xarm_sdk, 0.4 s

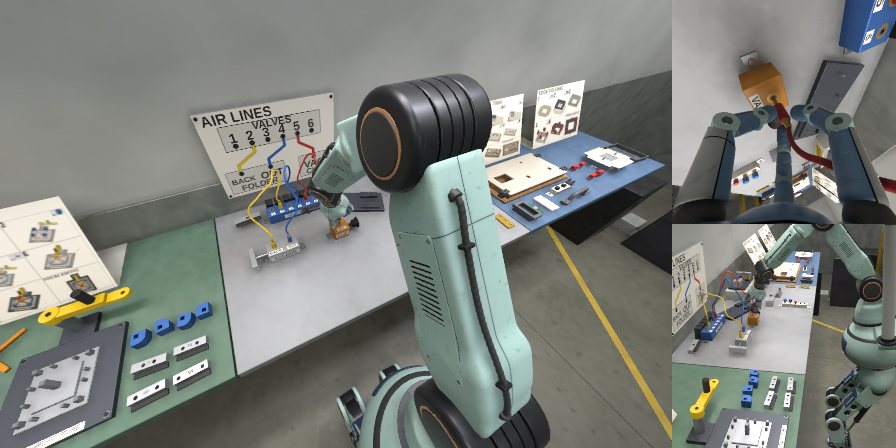R 545 -68 946, 32 -32 -89, 63 -64 45, 19, tips 0 -18 146, 15 8 146, -15 9 146. Base. Head -25 48. Camera 44 177 1522, 61 -28 -74, -42 -91 0
arm.set_servo_cartesian([545.5, -67.8, 946.0, 153.5, -0.1, 44.7])
arm.set_gripper_position(115)
arm.move_thumb(0.0, -17.8, 146.4)
arm.move_index(15.3, 8.4, 146.4)
arm.move_middle(-15.2, 8.7, 146.2)
base.move(0.0, 0.0, 0.0)
head.move(-25.0, 48.1)

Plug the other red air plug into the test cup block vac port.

arm.set_servo_cartesian([544.8, -67.4, 945.9, 154.2, 0.2, 45.3])
arm.set_gripper_position(130)
arm.move_thumb(0.0, -19.6, 146.3)
arm.move_index(16.5, 9.5, 146.5)
arm.move_middle(-15.9, 9.4, 146.4)
head.move(-24.9, 48.0)
